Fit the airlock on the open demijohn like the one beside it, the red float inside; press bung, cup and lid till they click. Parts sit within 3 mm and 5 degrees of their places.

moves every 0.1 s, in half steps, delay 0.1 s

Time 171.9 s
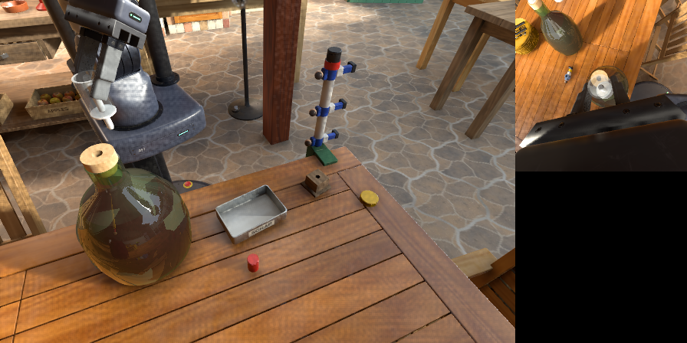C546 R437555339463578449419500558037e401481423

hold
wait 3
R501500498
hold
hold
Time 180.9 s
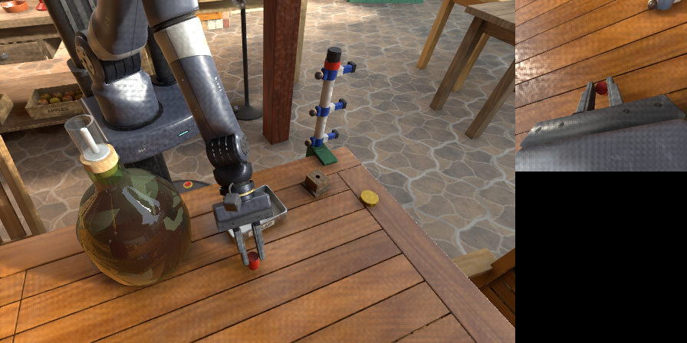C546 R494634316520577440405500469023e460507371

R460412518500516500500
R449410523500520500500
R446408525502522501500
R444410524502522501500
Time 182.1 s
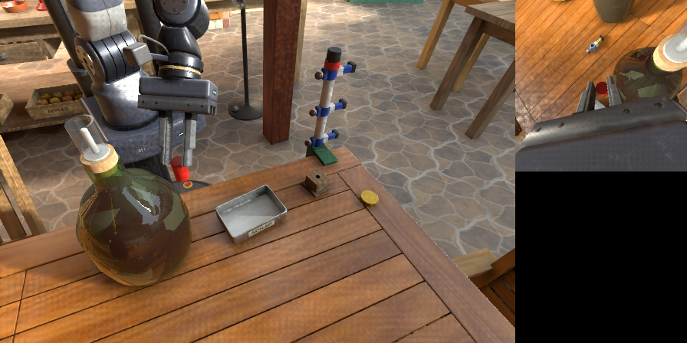C546 R461576330488578438402500520023e415480411

R440412519500534500500
R440414516499536502500
R443420511499536502500
R448428508499534502500
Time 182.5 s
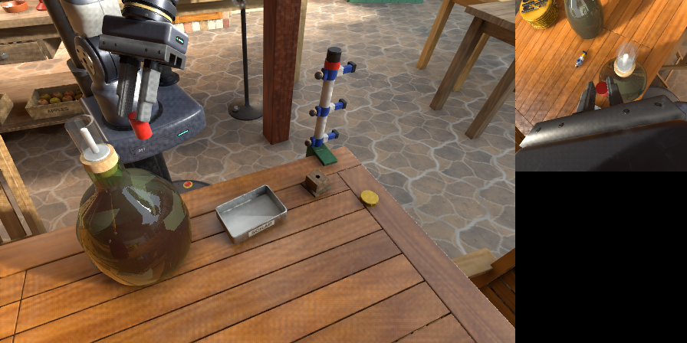C546 R449558335473578443410500544023e405480419

R463448503499524502500
R477466501499516502500
R487482501500510500500
hold
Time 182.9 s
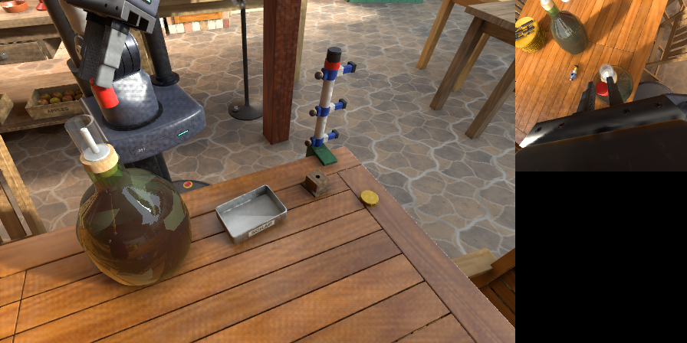C546 R442548336464578448418500557023e403480421

R497498498
hold
hold
hold
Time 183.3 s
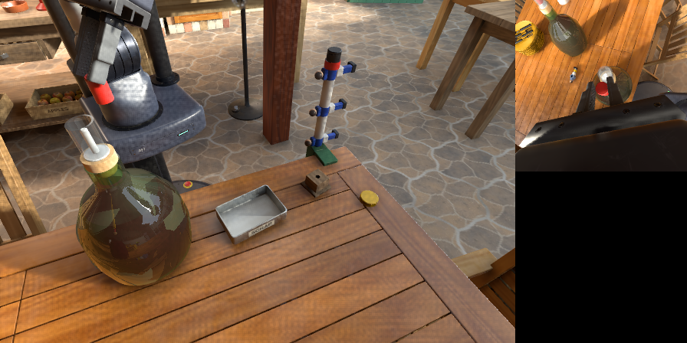C546 R441547336463578449419500558023e403480421

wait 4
R500500500
hold
hold
hold
R488502489
R476502478500502500500
R466506469499502502500
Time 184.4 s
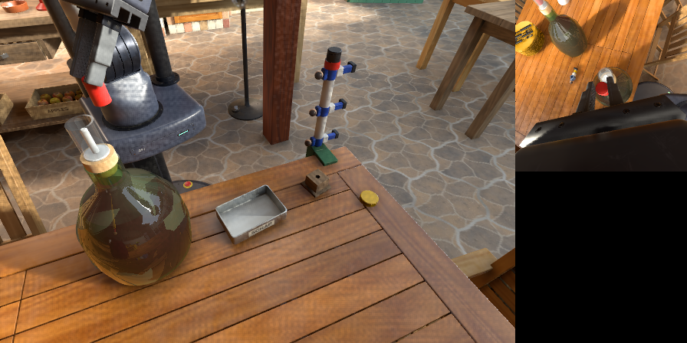C546 R439548334463578449419500559023e404480421

R462510464
R472520473
R486528488
R497530498
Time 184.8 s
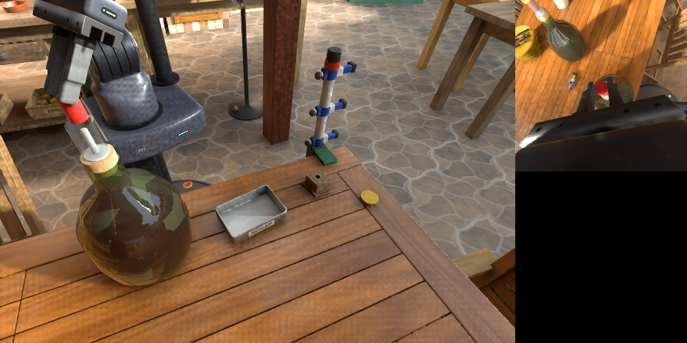C546 R434552328462577449419500559023e405480420

R500530500
R500526500
R500524500
R498514499
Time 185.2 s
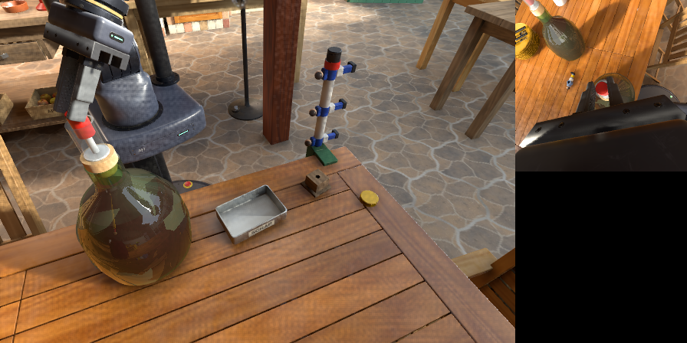C546 R434558328462577449419500559023e407480419

hold
hold
hold
R500498500500500500540
R500498500500500500540
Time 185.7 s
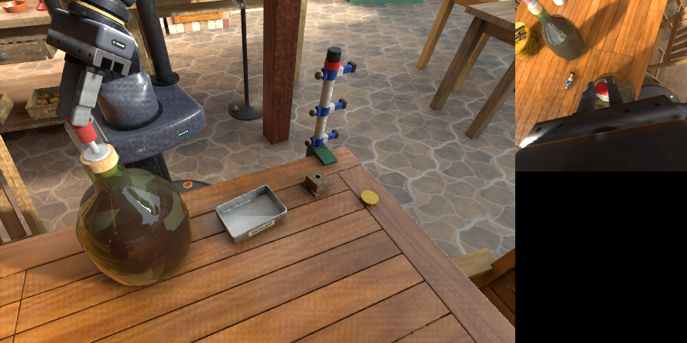C546 R434559328462577449419500559025e407480418

R500498500500500500540
hold
hold
hold
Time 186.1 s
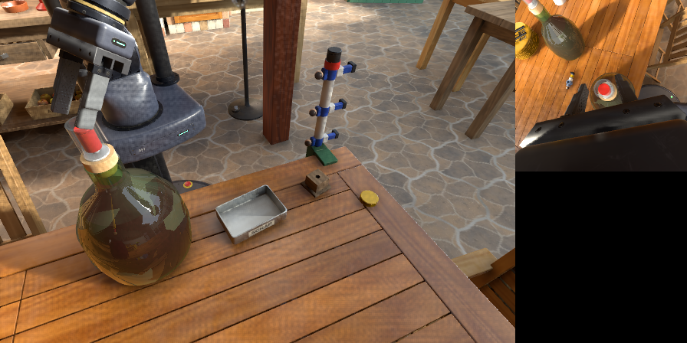C546 R434558328462577449419500559061e407480419

hold
hold
R503494507
R512486518
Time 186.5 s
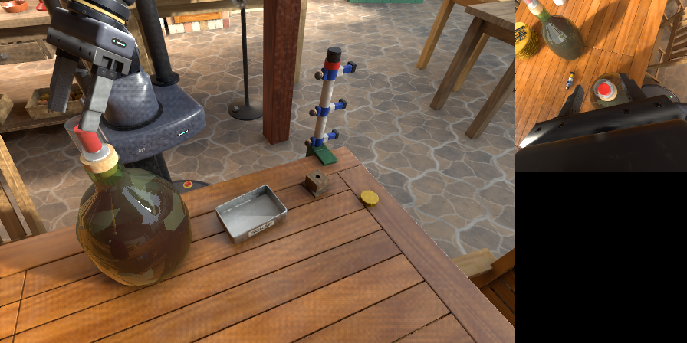C546 R434558328462577449419500559070e407480419

R532486527500494500500
R557498533500484500500
R575518533500474500500
R582538523501466498500
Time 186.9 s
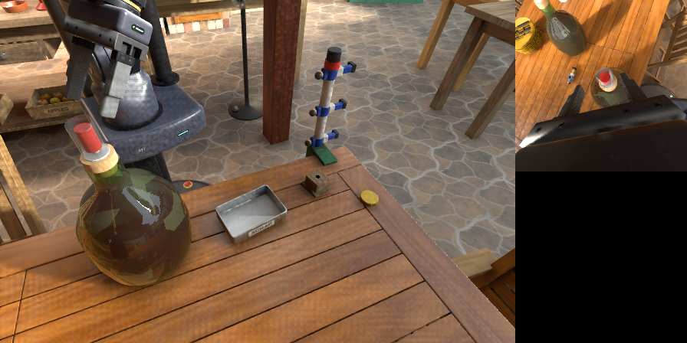C546 R443557335467577446415500552070e405480419

R582548516503464500500
R584552516502462501500
R586554517500462500500
R588554518501462498500
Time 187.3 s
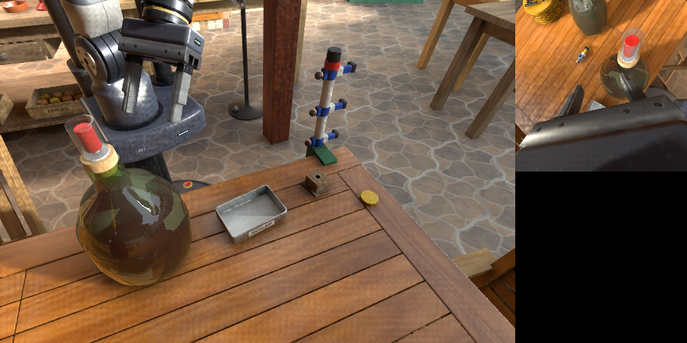C546 R459566338480577440405499531070e410480415

R589556519501460498500
R589556519501460498500
R592558518501462498500
R594558520501464498500
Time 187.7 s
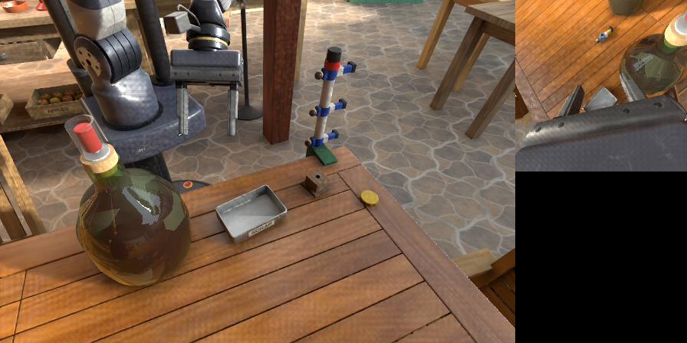C546 R481579343500578437400499499070e424481408

R597560522501464498500
R597560522500464500500
R593558521500464500500
R593558521503466500500
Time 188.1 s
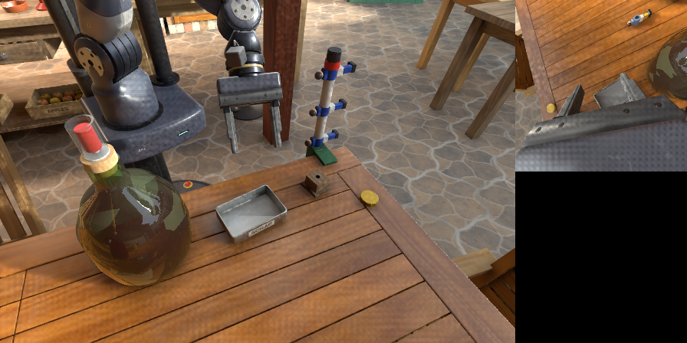C546 R502592347516578439404499473070e441486403

R593556521503468500500
R593558521501468498500
R593558524501468498500
R593558524501470498500
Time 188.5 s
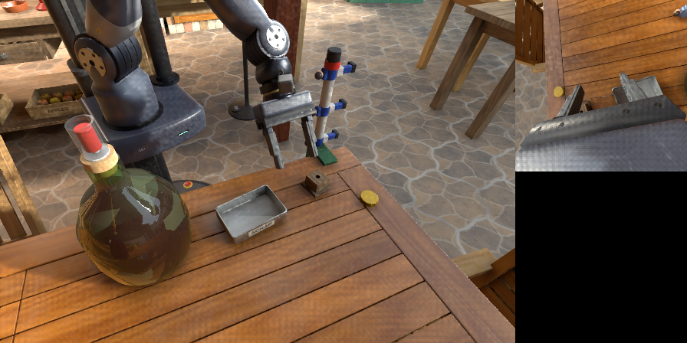C546 R522605352530578446413499450070e457494400

R592558523501472498500
R590556522500474500500
R590556522500474500500
R592556523501472498500
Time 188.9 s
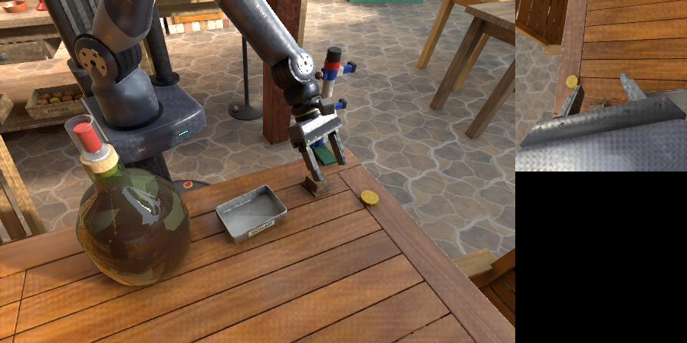C546 R543618357540579453425499434070e473506398

R588556521501474498500
R587558519501476498500
R577564515501480498500
R563570508500484500500
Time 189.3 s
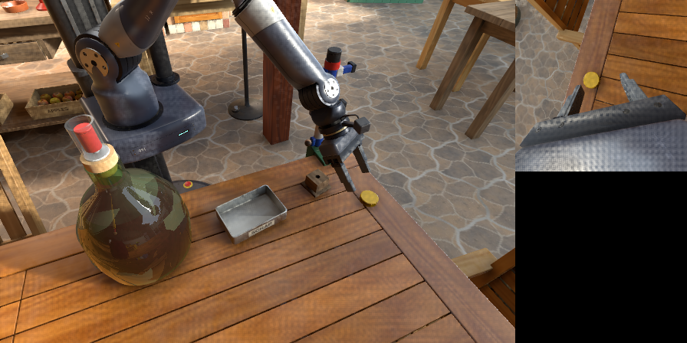C546 R563631362548579462439500421070e485521397

R544566499498490499500
R525552493
R509530494
R502510497501500498500
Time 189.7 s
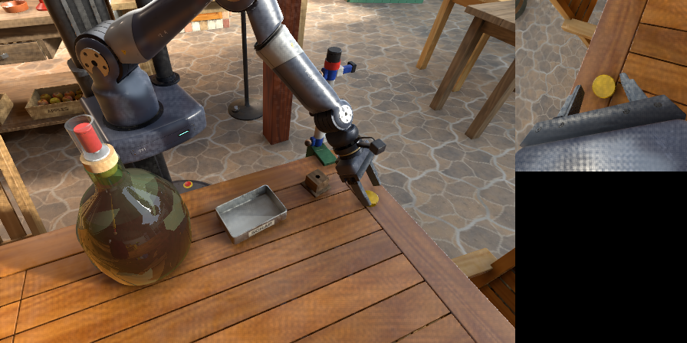C546 R571645362551579465444499417070e491532395

hold
hold
hold
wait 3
R497496500
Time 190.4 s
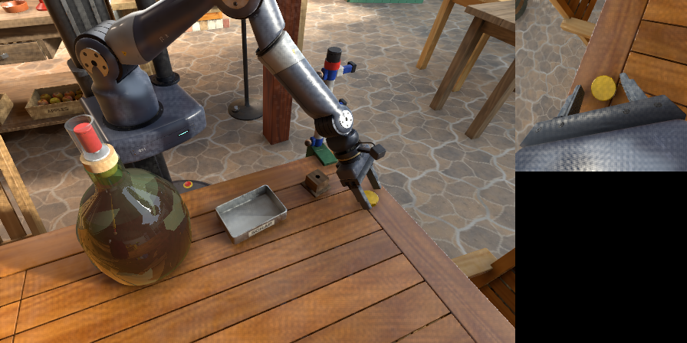C546 R572646362551579465444500417070e491533395

hold
hold
hold
R496502499500500500460
R494504498500500500460
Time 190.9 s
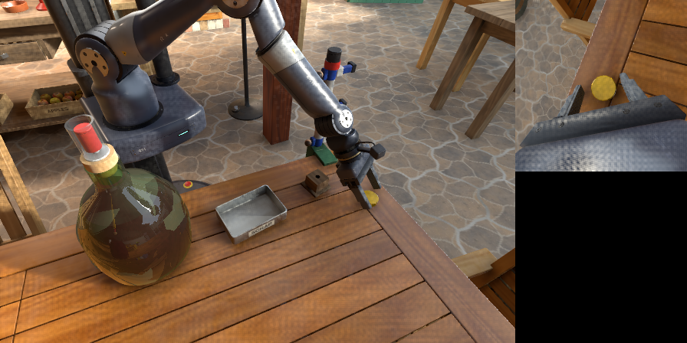C546 R571646362551579465444500417068e491533395

R497502498500500500460
R498500499500500500460
R497498500500500500460
R497498500500500500490
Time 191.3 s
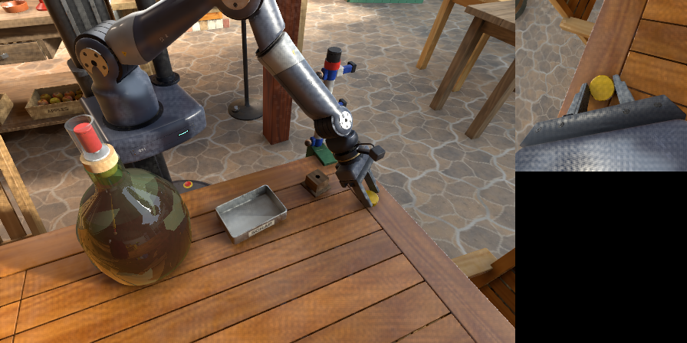C546 R571646361551579465444500417045e491533395

R497498500500500500490
R497494500500500500490
R496480499
R490462498500502500500
R469444493500508500500
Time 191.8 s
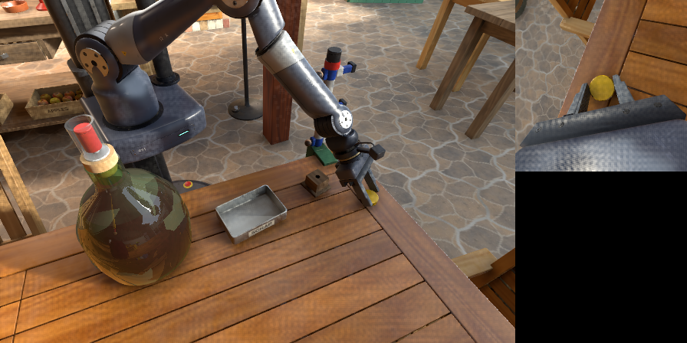C546 R571643361551579465444500417045e490530395

R446432486500516500500
R425430481500522500500
R412434479500524500500
R408438477500526500500
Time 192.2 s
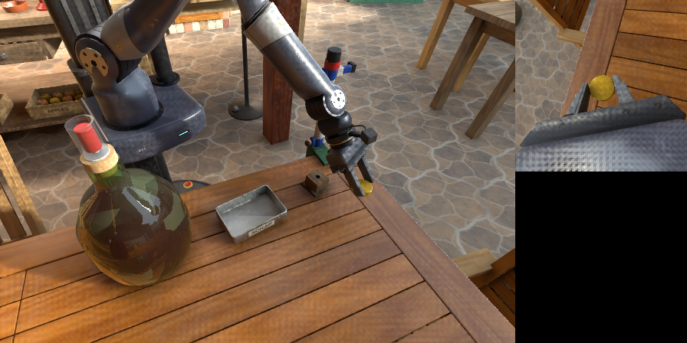C546 R558630358546579459434500425045e480514396

R407440476500528500500
R406438478500528500500
R406438478499528502500
R406438478499528502500
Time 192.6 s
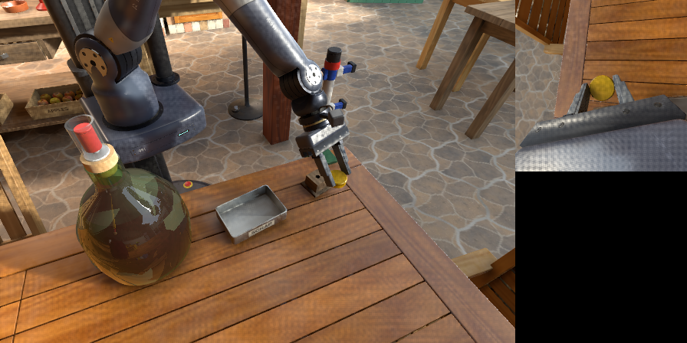C546 R538616354537579451420501440045e466501398

R407438479500530500500
R406438478500530500500
R403438478500532500500
R405440479500532500500
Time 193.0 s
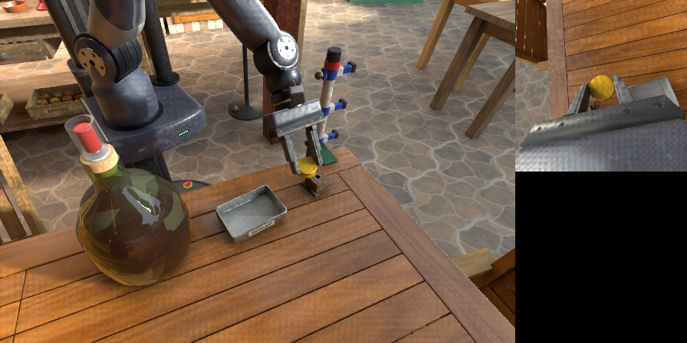C546 R518603349526579444409500459045e450490400

R406438478500532500500
R404436476502534501500
R405436479500536503500
R406440480499536502500
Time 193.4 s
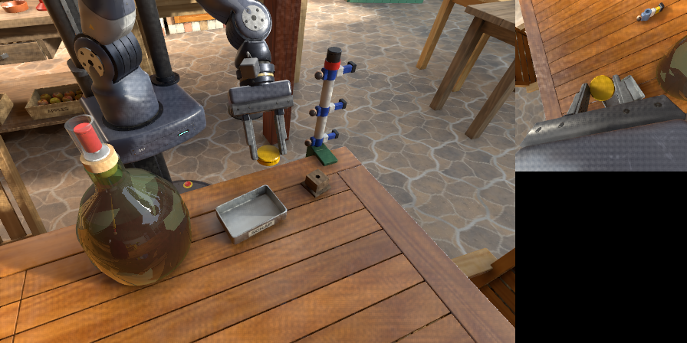C546 R497589345511579440402501482045e434483404

R405438479500538500500
R406440480500538500500
R408440482499538502500
R409442483499538502500
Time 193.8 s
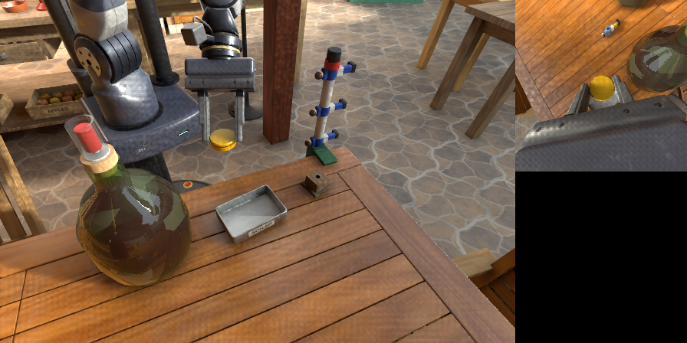C546 R477576341494579439400501510045e419480410

R412442482500538500500
R414442483500538500500
R414444483502540501500
R421448484500536503500
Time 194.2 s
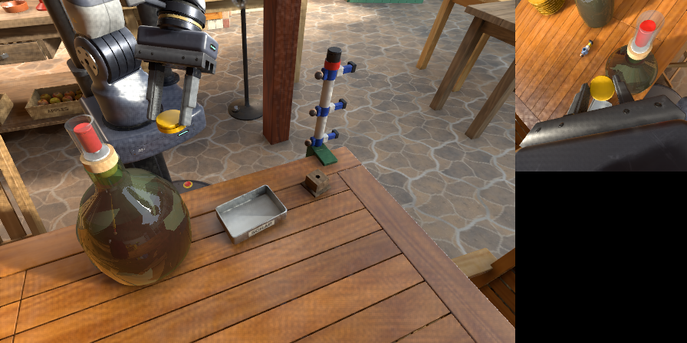C546 R458564338477579443407501537045e409480415

R429452486499534502500
R446464489500526500500
R466478493500516500500
R483488496499508502500
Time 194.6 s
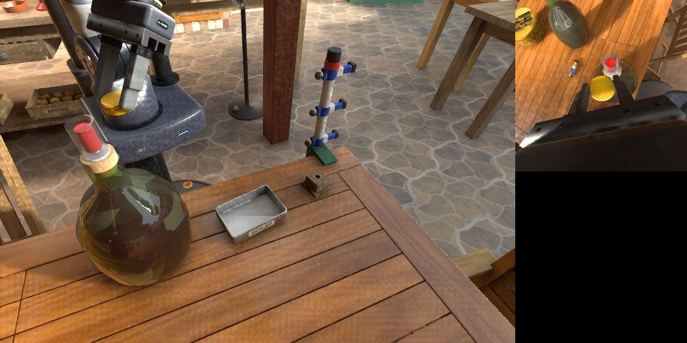C546 R445555335465579449418500557045e406480418

R491494499
hold
hold
hold
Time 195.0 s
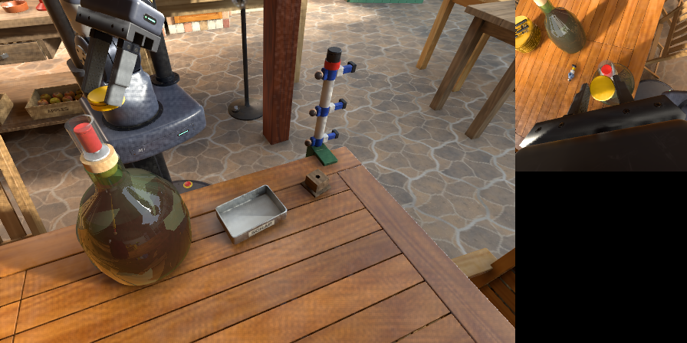C546 R443554335464578450419500559045e406480418

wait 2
R498498499
R497498498
R487500491501502498500
R475502483
R462502473
R455506471
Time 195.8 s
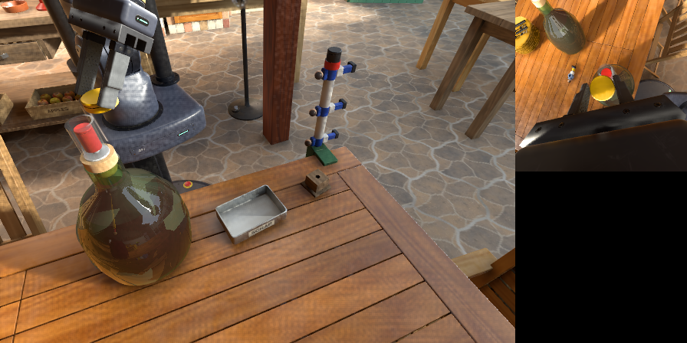C546 R439554332464579451419500559045e406480419

R467512477
R484520488
R495522497
R498520499
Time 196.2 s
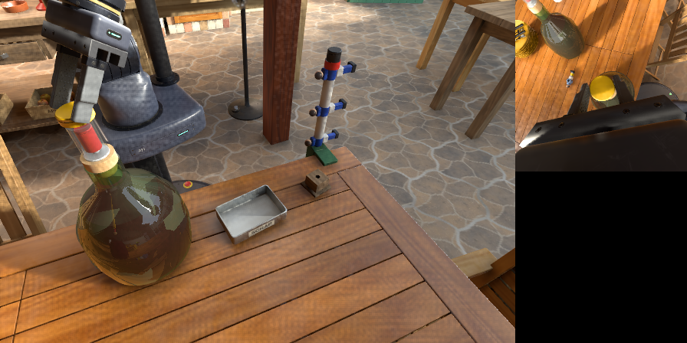C546 R433558328464579451419500559045e407480419

R500518500501500498500
R498516499
R497520498504500498500
R498524496
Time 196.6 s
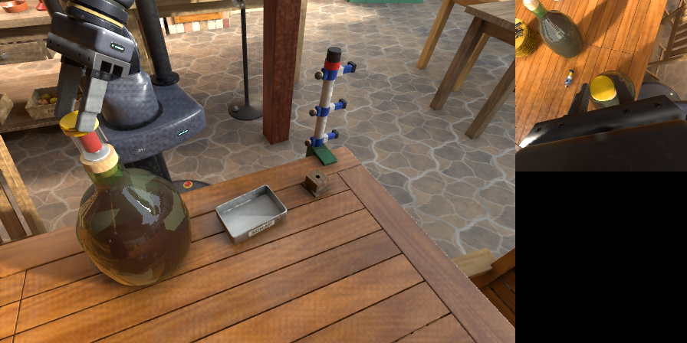C546 R433560328464579451419500559045e408480418

R498526496
hold
R498518496
R498508499501502498500
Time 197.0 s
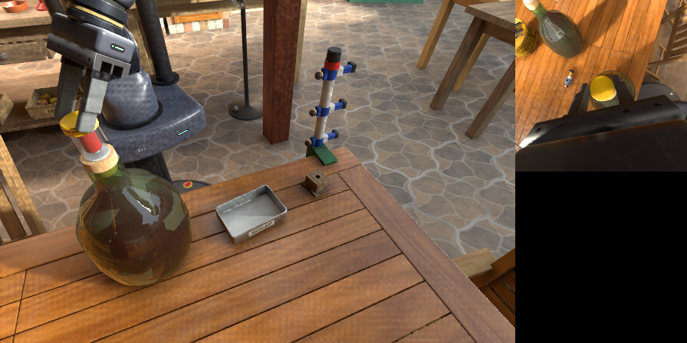C546 R433560328464579451419500559045e408480418

R498504499500502500500
R498500499
hold
hold
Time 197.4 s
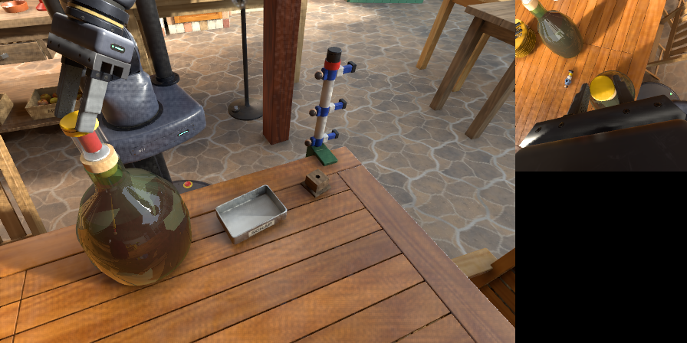C546 R433560328464579451420500560045e408480418

hold
R500500500500500500535
R500498500
hold
R498498499
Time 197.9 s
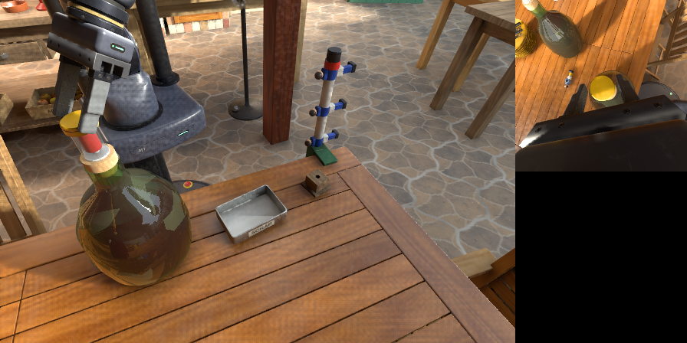C546 R434560328464579451420500560064e407480418

hold
hold
R500498500
R505488506
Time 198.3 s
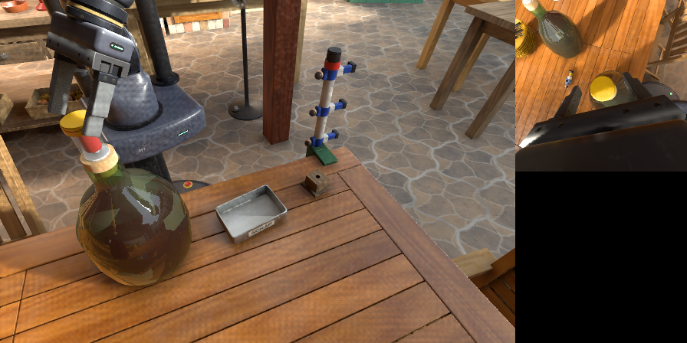C546 R434560328464579451420500560080e407480418

R511474515
R523462533
R534454549
R540456558
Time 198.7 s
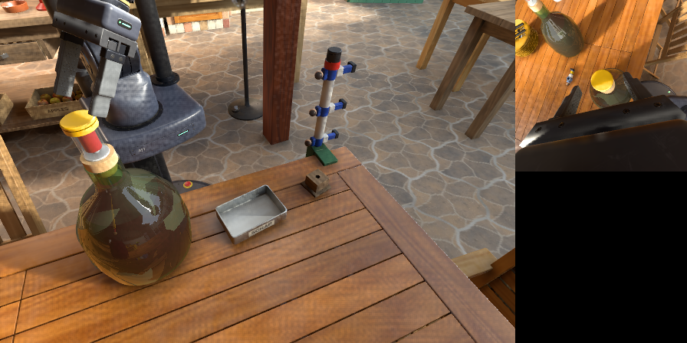C546 R438552335464579451420500560080e404480421

R540462558
R532470545
R521480529
R511490515
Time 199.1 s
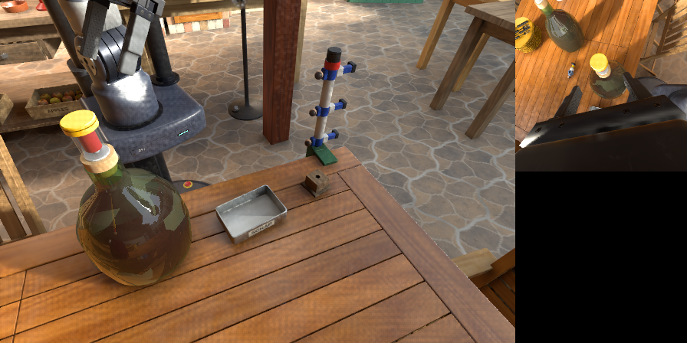C546 R446545345464579451420500560080e400481422

R502498504
hold
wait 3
R501502498
hold
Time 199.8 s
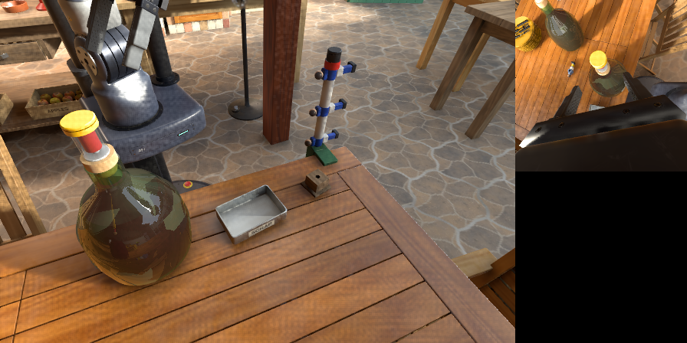C546 R446545346464579451420500560080e400481421

hold
hold
hold
hold
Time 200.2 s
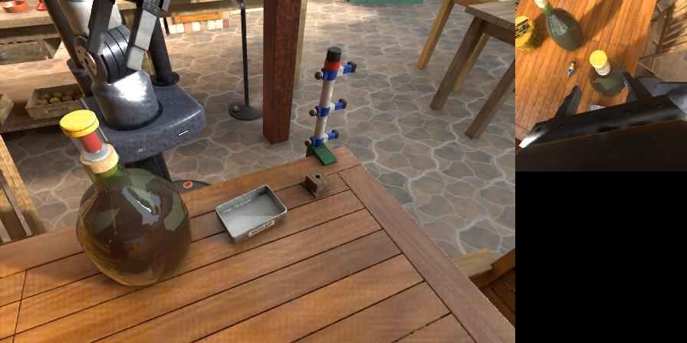C546 R446545345464579451420500560080e400480421

hold
hold
hold
hold
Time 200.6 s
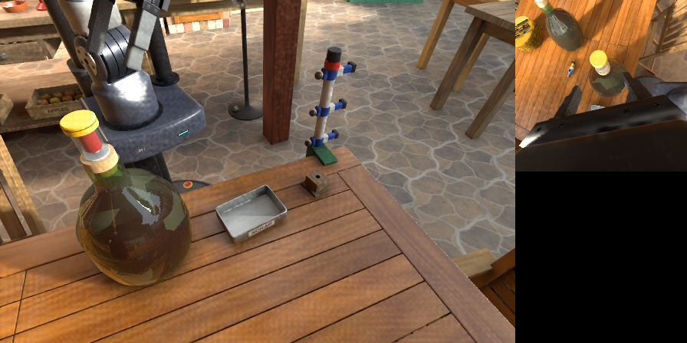C546 R446545345464579451420500560080e400480421

done
